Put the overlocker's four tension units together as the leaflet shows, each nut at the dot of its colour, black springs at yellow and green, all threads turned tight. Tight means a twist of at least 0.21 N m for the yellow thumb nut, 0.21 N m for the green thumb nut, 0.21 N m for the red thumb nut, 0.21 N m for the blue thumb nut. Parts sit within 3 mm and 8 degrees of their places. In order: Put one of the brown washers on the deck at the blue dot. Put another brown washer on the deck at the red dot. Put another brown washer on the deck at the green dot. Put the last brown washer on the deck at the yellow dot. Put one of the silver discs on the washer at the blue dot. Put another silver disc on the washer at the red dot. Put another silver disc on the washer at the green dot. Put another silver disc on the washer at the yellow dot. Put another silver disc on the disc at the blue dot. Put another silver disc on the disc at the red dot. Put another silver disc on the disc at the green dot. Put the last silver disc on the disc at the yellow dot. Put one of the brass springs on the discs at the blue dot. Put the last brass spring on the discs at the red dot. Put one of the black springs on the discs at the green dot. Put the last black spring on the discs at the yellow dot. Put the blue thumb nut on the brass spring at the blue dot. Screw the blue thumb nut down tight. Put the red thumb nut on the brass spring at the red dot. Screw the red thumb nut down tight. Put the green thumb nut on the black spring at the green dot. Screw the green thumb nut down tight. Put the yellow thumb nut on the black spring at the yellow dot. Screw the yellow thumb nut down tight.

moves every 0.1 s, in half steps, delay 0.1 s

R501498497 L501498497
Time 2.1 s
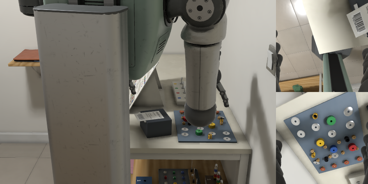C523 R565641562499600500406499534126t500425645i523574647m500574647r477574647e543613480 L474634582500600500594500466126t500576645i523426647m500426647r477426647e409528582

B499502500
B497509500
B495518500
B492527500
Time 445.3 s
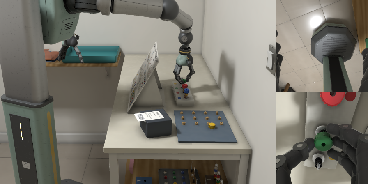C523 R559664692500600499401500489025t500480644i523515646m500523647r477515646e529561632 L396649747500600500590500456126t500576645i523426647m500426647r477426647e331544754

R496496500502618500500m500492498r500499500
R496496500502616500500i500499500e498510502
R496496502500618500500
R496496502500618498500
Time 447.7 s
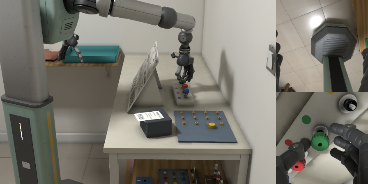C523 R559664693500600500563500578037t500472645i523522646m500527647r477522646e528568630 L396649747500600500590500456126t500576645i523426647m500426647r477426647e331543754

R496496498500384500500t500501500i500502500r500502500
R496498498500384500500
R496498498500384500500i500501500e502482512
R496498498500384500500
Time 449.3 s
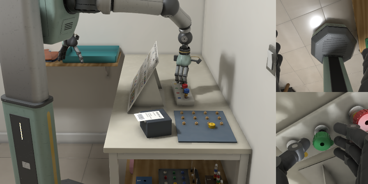C523 R559664692500600500469500405037t500472645i523526646m500527647r477526646e530556633 L396649747500600500590500456126t500576645i523426647m500426647r477426647e331544754

R496498498500382500500t500502500i500499500
R496498500500382500500t500505499i500497500m500496499r500497500
R496496500500382500500t500501500i500500501m500499500r500499500e497480520
R496496498502390500500t500503500i500498500m500497500r500498500
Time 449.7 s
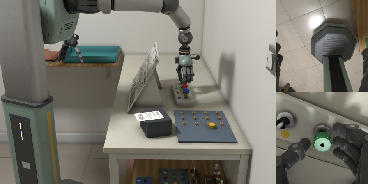C523 R559664693500600499553500415034t500473645i523525646m500525647r477525646e530553635 L396649747500600500590500456126t500576645i523426647m500426647r477426647e331544754

R498496498502432500500t500500501m500499500
R498498498500474500500t500504500i500495500m500495500r500496500
Rt500504500i500495500m500495500r500495500
Rt500505500i500495500m500495500
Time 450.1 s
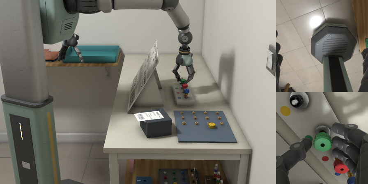C523 R559664693500600500588500453030t500475645i523523647m500523647r477523646e530550636 L396649747500600500590500456126t500576645i523426647m500426647r477426647e331544754

R496498498500500500500t500501500i500499500m500499500r500501500
Rt500503499i500499500m500497499r500500499
R496498498500508500500t500506498i500498499m500495498r500499499
R496498500500550500500t500508497r500497499
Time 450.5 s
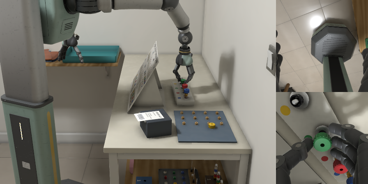C523 R559664693500600500589500454027t500477645i523519647m500522647r477520646e530550636 L396649747500600500590500456126t500576645i523426647m500426647r477426647e331544754

R496498500500592500500i500496499m500493498r500496500
R498498500500612500500m500492498
R498498498500618498500m500491498r500498500
R498498498500616498500
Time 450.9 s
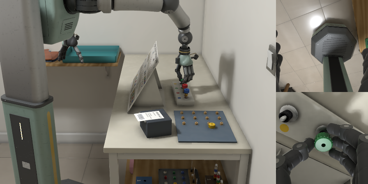C523 R559664693500600500550500413025t500480644i523516646m500523647r477517646e530553635 L396649747500600500590500456126t500576645i523426647m500426647r477426647e331544754

R498498500500616500500m500491498r500499500
R498498500500616500500
R498496498500620500500
R496496500500616500500e496512500
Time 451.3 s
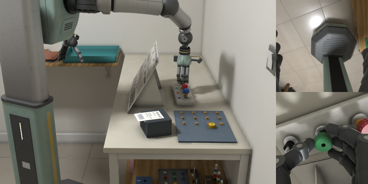C523 R559664693500600500465500406025t500480644i523515646m500523647r477516646e530557633 L396649747500600500590500456126t500576645i523426647m500426647r477426647e331544754

R496496500500620500500
R496496500500616498500
R498496500500616498500
R498496500502616500500
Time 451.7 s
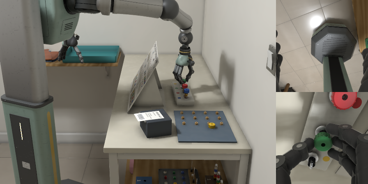C523 R559664692500600499405500468025t500480644i523515646m500522647r477516646e529560632 L396649747500600500590500456126t500576645i523426647m500426647r477426647e331544754

R498496500502620500500
R498496502500620498500
R498496502500616498500e496510506
R498496502500618498500
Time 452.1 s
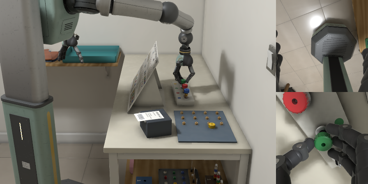C523 R559664692500600499414500552025t500480644i523515646m500522647r477516646e529564631 L396649747500600500590500456126t500576645i523426647m500426647r477426647e331544754

R498496502502620498500
R498496502502620500500
R500496502500616500500
R500496502500618498500
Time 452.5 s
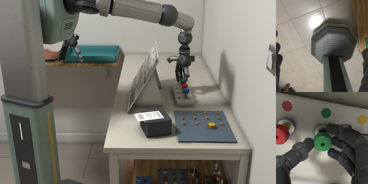C523 R558664692500600500475500597025t500479644i523515646m500522647r477516646e529567630 L396649747500600500590500456126t500576645i523426647m500426647r477426647e331544754

R500494502500620498500e496508506
R500494502500616498500
R500496502500618498500
R500496500502620498500t500509498
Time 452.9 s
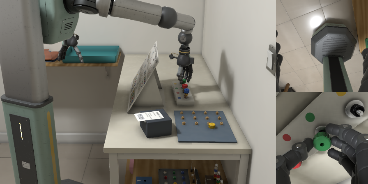C523 R558664692500600499566501575025t500478644i523515646m500521647r477516646e528569630 L396649747500600500590500456126t500576645i523426647m500426647r477426647e331544754

R500494500502614498500
R500494500500592500500
R500496500500564500500t500506498m500495498
R500496500500532498500t500502499m500498499
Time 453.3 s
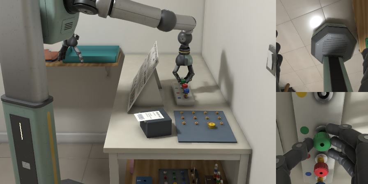C523 R558664692500600500600500504025t500478645i523515646m500521647r477516646e527572630 L396649747500600500590500456126t500576645i523426647m500426647r477426647e331544754

R500494500500502498500t500499500m500501500
R500496500500476500500i500501500r500501500
R500496500500452500500t500499500i500502500m500501500r500502500
R500496500500420500500m500502500e502484506
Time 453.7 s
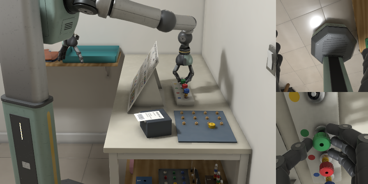C523 R558664693500600499600500497027t500476645i523515646m500522647r477516646e527572630 L396649747500600500590500456126t500576645i523426647m500426647r477426647e331544754

R500498498500396500500t500497499i500504500m500504500r500504500
R498498498500386500500t500495499i500508500m500505499r500508500
R498498496500382500500t500495499i500509501m500504500r500508501
R498498498500384500500m500502500
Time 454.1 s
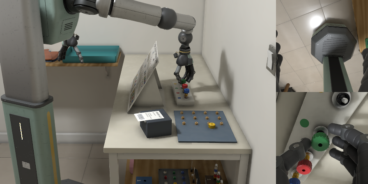C523 R559664693500600499578500563034t500473645i523519646m500525647r477520646e528569631 L396649747500600500590500456126t500576645i523426647m500426647r477426647e331544754

R496496500500382500500t500499500i500504501
R496496498500384500500t500501500r500502500
R496498498500384500500
R496498500500384500500i500501500e503480514
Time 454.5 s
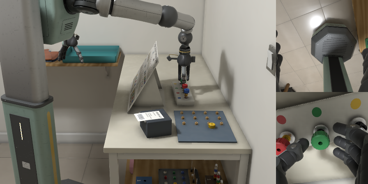C523 R559664693500600500502500600039t500470645i523525647m500527647r477525647e528567630 L396649747500600500590500456126t500576645i523426647m500426647r477426647e331544754

R496498498500384500500
R498496498500384500500
R496498498500386500500
R496498500500384500500
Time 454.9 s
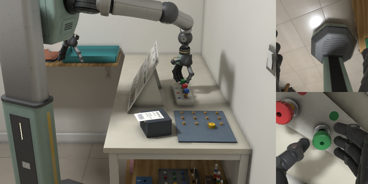C523 R559664692500600500424500566038t500471645i523526647m500527647r477526646e529563631 L396649747500600500590500456126t500576645i523426647m500426647r477426647e331544754

R496498498500382500500
R496496498500382500500
R498496498500382500500
R498498498500386500500
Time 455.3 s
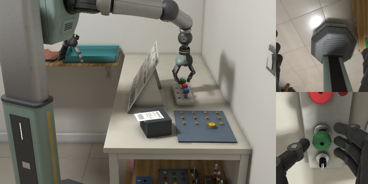C523 R559664693500600500401500483038t500471645i523526647m500527647r477526646e529561632 L396649747500600500590500456126t500576645i523426647m500426647r477426647e331544754

R496498500500384500500e499482514
R496498498500382500500
R498496500500382500500
R498498498500384500500
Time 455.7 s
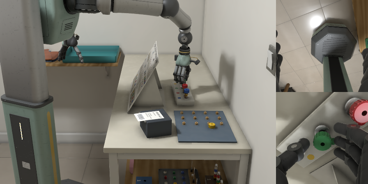C523 R559664693500600500440500420038t500471644i523526647m500527647r477526646e530557633 L396649747500600500590500456126t500576645i523426647m500426647r477426647e331544754

R498496500502382500500t500501500i500498500m500498500r500499500
R496498498500384500500i500499500m500499500r500499500
R496498498500384500500t500504499i500497499m500497499r500498499
R496498500500382500500t500502500i500499500m500499500r500499500e495478518
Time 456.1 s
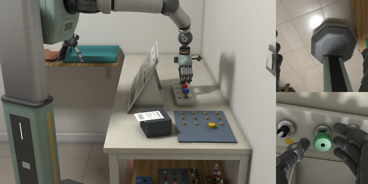C523 R559664692500600500533500406036t500472644i523525647m500526647r477526646e530554634 L396649747500600500590500456126t500576645i523426647m500426647r477426647e331544754

R498496500500392500500i500499500m500498500
R498496498500432500500t500504500i500497500m500497500r500498500
R496498498500472500500t500501501i500498500r500498501
Rt500504500i500495500m500495500r500496500
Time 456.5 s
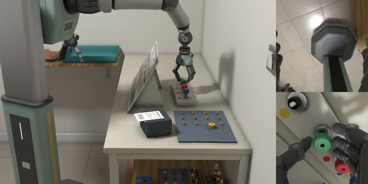C523 R559664693500600499588500452032t500474644i523524646m500524647r477525646e529550637 L396649747500600500590500456126t500576645i523426647m500426647r477426647e331544754

Rt500504500i500496500m500495500r500496500
Rt500504500i500496500m500501500r500495500
Rt500504500i500497500m500501499r500496500
Rt500502500i500499500m500497499r500500499
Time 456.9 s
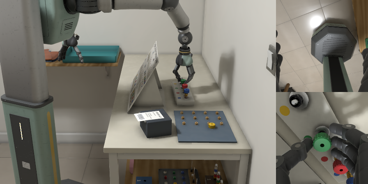C523 R559664693500600499589500455027t500477645i523519646m500522647r477521646e529550637 L396649747500600500590500456126t500576645i523426647m500426647r477426647e331544754

Rt500504498i500499499m500494498r500499499
R498498498500526500500t500506498i500498499m500492499r500498499
R496498500500572500500
R496498500500606500500t500506498i500498500m500492499
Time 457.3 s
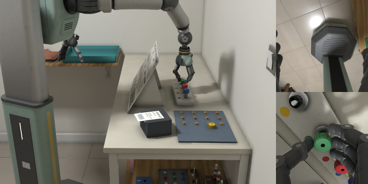C523 R559664693500600499585500448025t500479644i523517646m500522647r477519646e529551637 L396649747500600500590500456126t500576645i523426647m500426647r477426647e331544754

R498498498500618500500t500506498i500498500m500491498r500498500
R498498498500616498500i500498500
R498498500500616498500m500490498
R498498500500618500500r500499500
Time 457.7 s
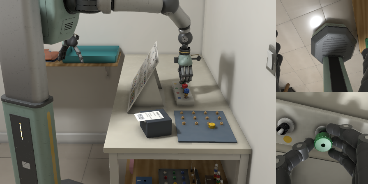C523 R559664693500600499519499402025t500480644i523515646m500522647r477516645e530555635 L396649747500600500590500456126t500576645i523426647m500426647r477426647e331544754

R498496500500618500500t500506499i500499500
R498496500500618500500
R496498500502618498500
R496498500502618498500e500512500
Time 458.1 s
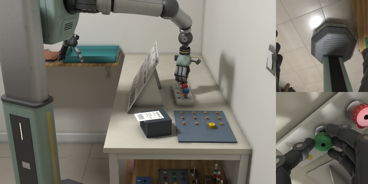C523 R559664693500600499446499416025t500480644i523514645m500522648r477516645e529559633 L396649747500600500590500456126t500576645i523426647m500426647r477426647e331544754

R498496500500618500500
R498496500500616500500t500508498i500499500m500489497r500499500
R498498500500618498500
R498498502500618498500
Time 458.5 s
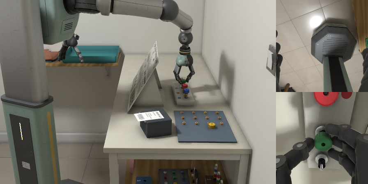C523 R559664692500600499400500499025t500480645i523514645m500522648r477515645e529562632 L396649747500600500590500456126t500576645i523426647m500426647r477426647e331544754

R496496502502618500500t500506498m500490498
R498496502502618500500t500505498i500501500m500491498
R498496502500616498500t500504498m500492498r500501500
R498496502500618498500t500503499i500502501e496510506
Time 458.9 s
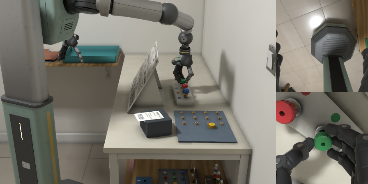C523 R559664692500600500428500569025t500480645i523513645m500522648r477515645e529565631 L396649747500600500590500456126t500576645i523426647m500426647r477426647e331544754

R498498502500620498500m500493498r500502501
R500496502502616498500t500507498i500500501m500492497r500500501
R500496500502618498500t500509497i500499499m500492497r500499500
R500496500502620500500m500492498
